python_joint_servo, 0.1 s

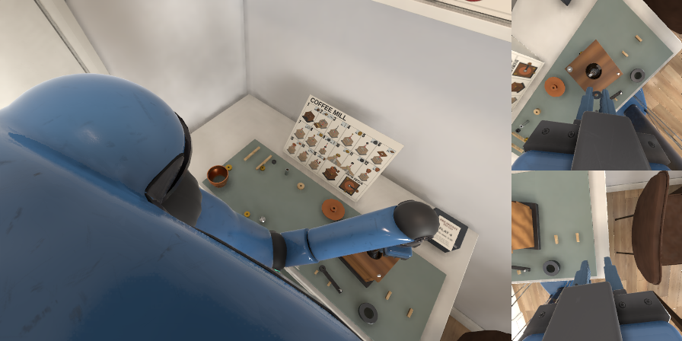R joints 40 -5 124 11 -108 -41, 366 -404 173, 26 2 -97, 9 -100 0, 28. L joints -43 21 106 0 -114 -18, 442 -118 254, 18 -16 -97, -87 -49 -8, 16. Torso joints 730. Base. Camera 81 47 882, 40 37 -84, 67 -74 0
right.servo_j([0.700, -0.095, 2.165, 0.191, -1.876, -0.713])
right.gripper.move(0.028)
left.servo_j([-0.746, 0.366, 1.855, -0.006, -1.983, -0.322])
left.gripper.move(0.016)
torso.move(0.730)
base.move(0.000, 0.000, 0.000)

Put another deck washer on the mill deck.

left.servo_j([-0.809, 0.406, 1.718, 0.002, -1.949, -0.334])
left.gripper.move(0.012)
